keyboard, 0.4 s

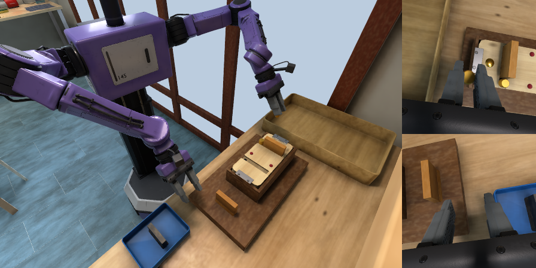R -49 555 320, 44 78 -44, -70 -1 -71, 44. L 271 473 601, 42 81 -41, -70 0 -71, 19. Camera 1505, -2 70 72, 100 3 0

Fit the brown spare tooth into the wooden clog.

R> d51 r9 w20 z2 L> x19
